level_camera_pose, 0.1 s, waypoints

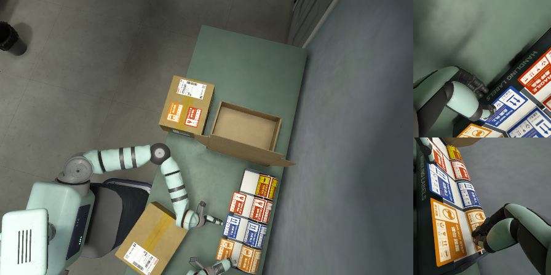R 96 1166 -304, 45 89 -4, 81 -39 44, 0, tips 11 35 102, 19 40 105, 3 41 105. L 58 1198 -151, 94 20 -28, 19 -98 -6, 25, tips 12 -20 104, 17 -57 105, 4 -58 105. Base. Camera 1270, -1 98 20, 100 1 0
R524792174545589496581461544000t500500500i500500500m500500500 L515800212594520472519402494025t500500500i500500500m500500500 B500500500

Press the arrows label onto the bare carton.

R524794174545589497581460543000t500501499i501501501m501499500 L521800211595514471514401496013t500495500i500508500m500508500 B500499500
